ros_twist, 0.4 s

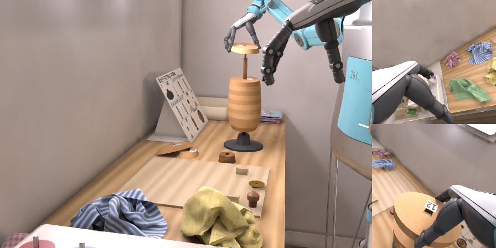R 241 -707 1178, -6 27 -96, 100 -5 -8, 96, tips 15 -14 122, 21 101 126, 4 99 126. L 409 319 1203, 0 0 -100, -100 0 0, 96, tips 15 12 123, 21 -106 124, 4 -106 125. Base. Camera 685 982 1289, -13 -96 -24, -99 13 2

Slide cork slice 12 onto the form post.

right_twist: {linear: {x: -0.013, y: 0.001, z: -0.002}, angular: {x: 0.00, y: 0.00, z: 0.00}}
right_gripper: {position: 0.084}
right_thumb: {thumb_x: 0.000, thumb_y: 0.000, thumb_z: 0.000}
right_index: {index_x: 0.000, index_y: 0.000, index_z: 0.000}
right_middle: {middle_x: 0.000, middle_y: 0.000, middle_z: 0.000}
left_twist: {linear: {x: 0.000, y: 0.000, z: 0.000}, angular: {x: 0.00, y: 0.00, z: 0.00}}
left_gripper: {position: 0.096}
left_thumb: {thumb_x: 0.000, thumb_y: 0.000, thumb_z: 0.000}
left_index: {index_x: 0.000, index_y: 0.000, index_z: 0.000}
left_middle: {middle_x: 0.000, middle_y: 0.000, middle_z: 0.000}
cmd_vel: {linear: {x: 0.000, y: 0.000}, angular: {z: 0.000}}
